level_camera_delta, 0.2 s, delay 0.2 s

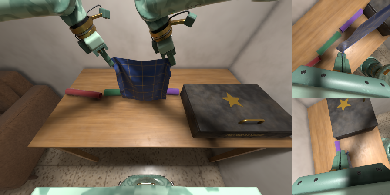R 112 217 379, 47 87 15, 0 17 -99, 2. L -151 219 375, 27 94 19, 55 1 -84, 2. Base. Head 0 50. Camera 529, 0 77 64, 100 0 0

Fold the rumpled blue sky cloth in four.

R500506510500500500498 L500506509500500500499 B500500500 E499500
